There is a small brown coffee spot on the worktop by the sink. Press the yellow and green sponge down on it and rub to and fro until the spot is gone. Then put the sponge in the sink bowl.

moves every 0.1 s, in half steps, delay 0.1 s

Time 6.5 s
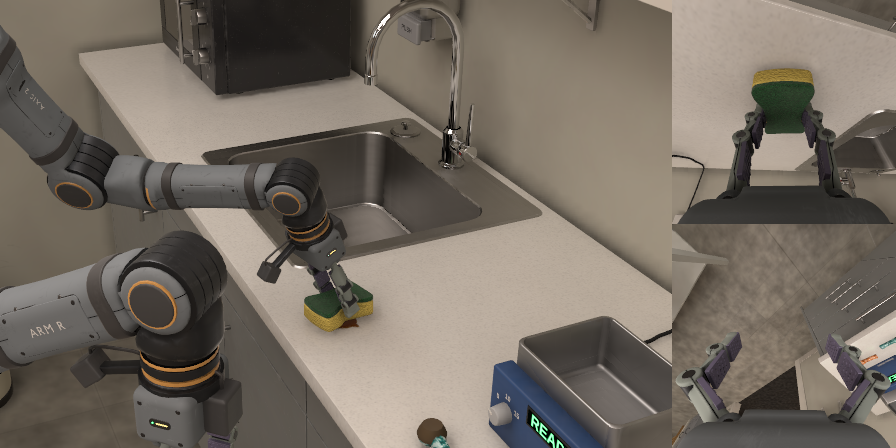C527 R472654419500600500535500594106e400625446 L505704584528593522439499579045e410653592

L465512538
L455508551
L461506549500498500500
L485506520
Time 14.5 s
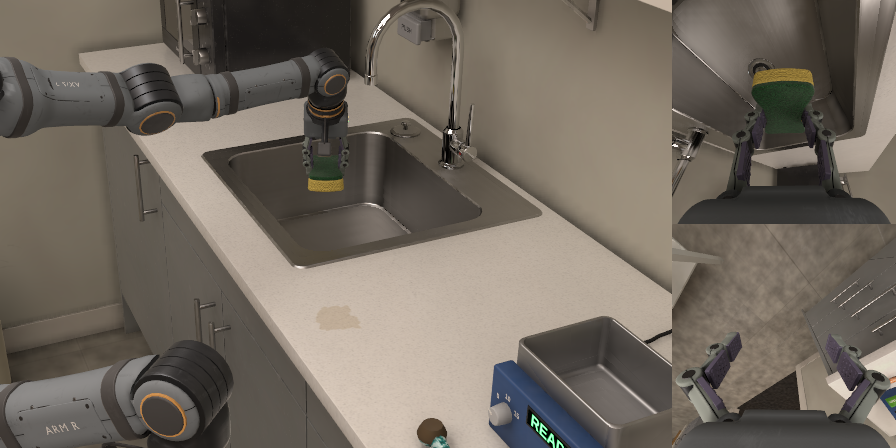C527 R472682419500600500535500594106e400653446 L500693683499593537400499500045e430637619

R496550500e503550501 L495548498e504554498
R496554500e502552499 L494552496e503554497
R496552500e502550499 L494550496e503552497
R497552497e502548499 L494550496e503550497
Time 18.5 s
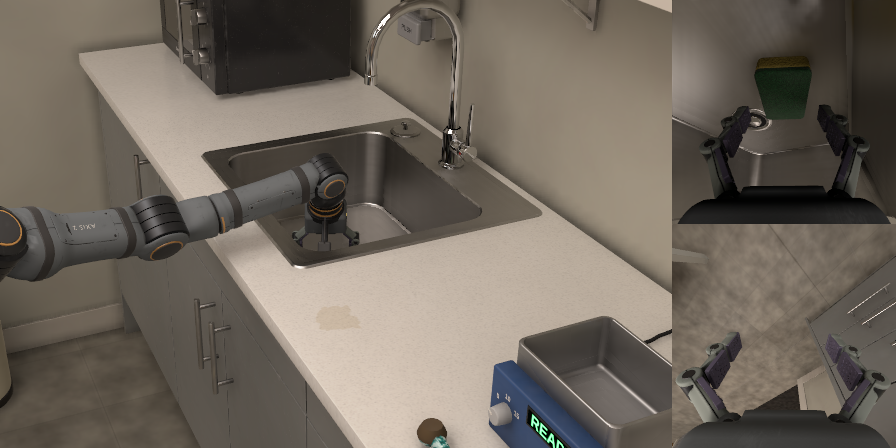C527 R472737419500600500535500594106e400708446 L500735683500593537400500500088e429689621

L495372498
L492374497
L491382495
L490394493
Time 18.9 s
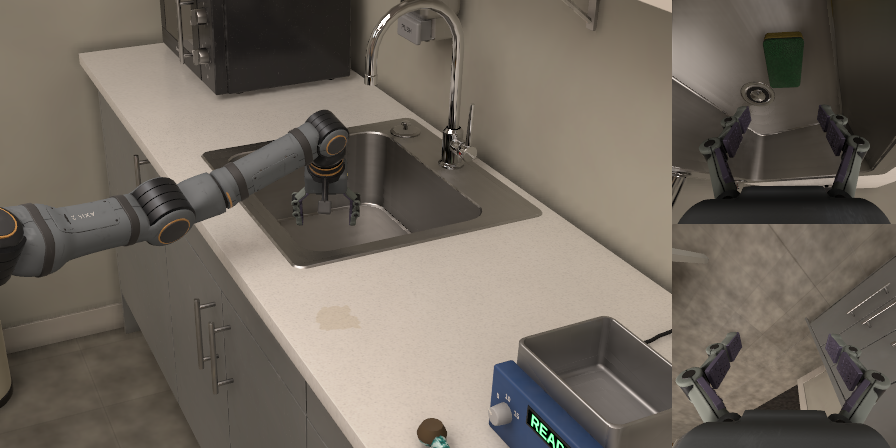C527 R472737419500600500535500594106e400708446 L499714683500593537400500500088e433680619

L490418493
L491442495
L492468497
hold
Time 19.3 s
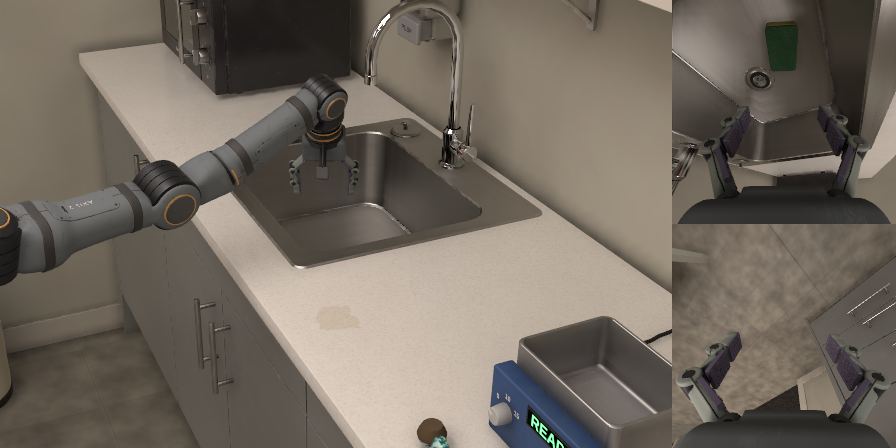C527 R472737419500600500535500594106e400708446 L499701682500593537400500500088e435673617

hold
hold
hold
hold
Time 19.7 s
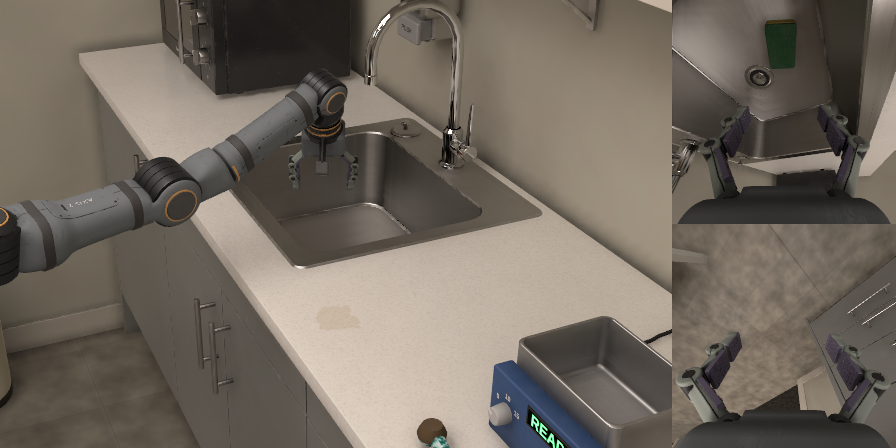C527 R472737419500600500535500594106e400708446 L499700682499593537400500500088e435673617

L496498495
hold
hold
hold
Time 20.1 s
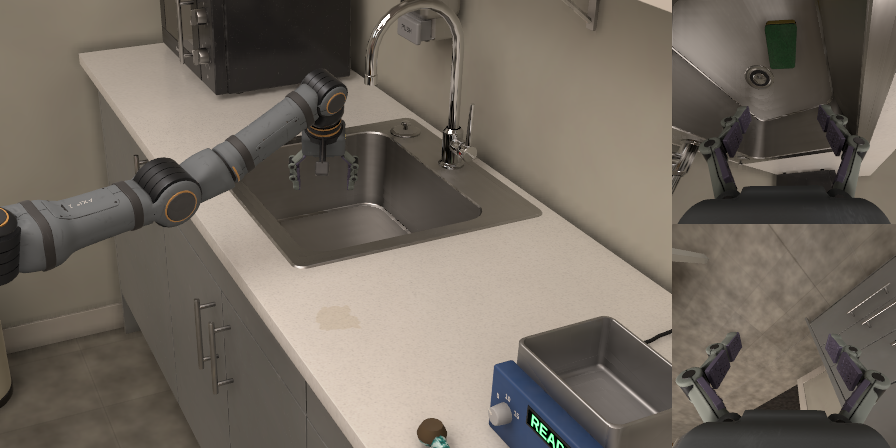C527 R472737419500600500535500594106e400708446 L499700682500593537400500500088e435673617

hold
hold
hold
hold
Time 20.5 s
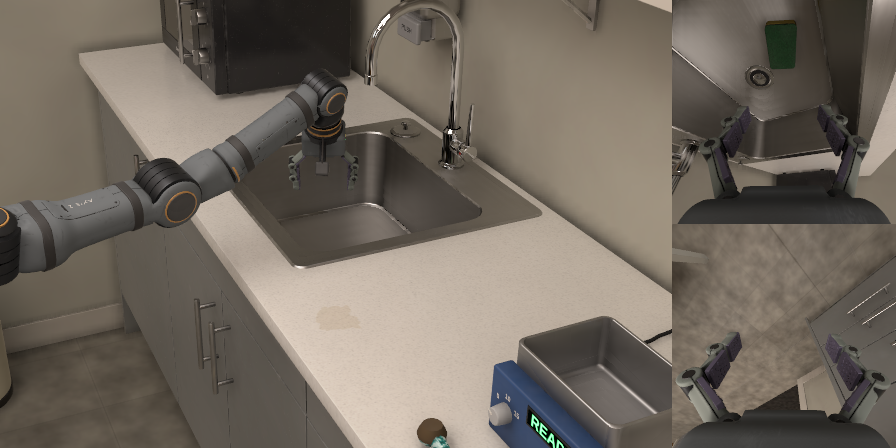C527 R472737419500600500535500594106e400708446 L499700682500593537400500500088e435673617

hold
hold
hold
hold
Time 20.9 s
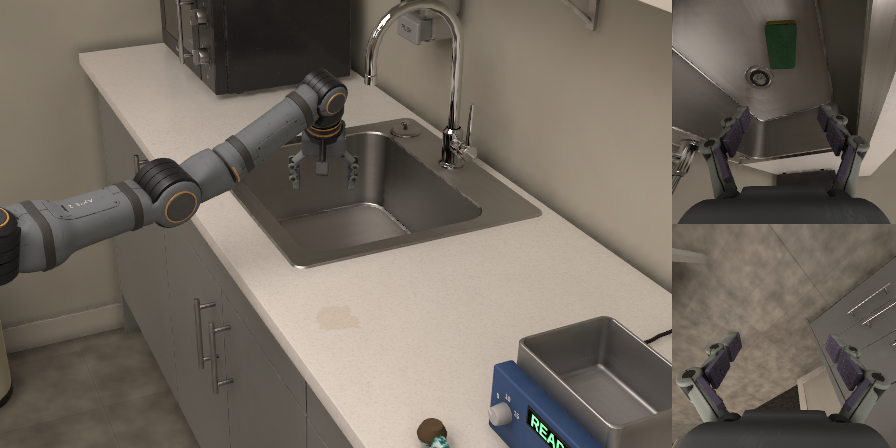C527 R472737419500600500535500594106e400708446 L499700682499593537400500500088e435673617

hold
hold
hold
hold
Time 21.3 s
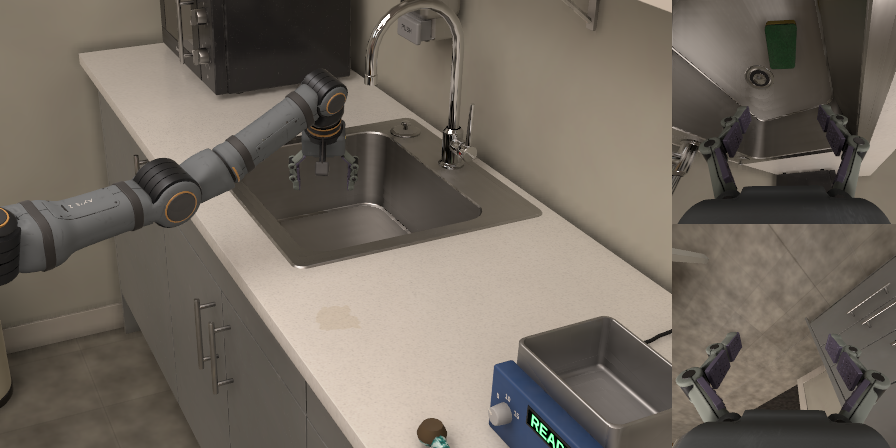C527 R472737419500600500535500594106e400708446 L499700682499593537400500500088e435673617

hold
hold
hold
hold
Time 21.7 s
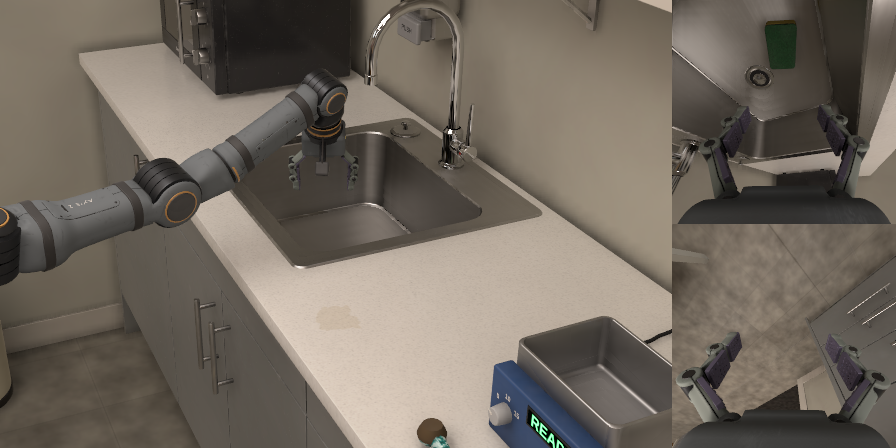C527 R472737419500600500535500594106e400708446 L499700682499593537400500500088e435673617

done
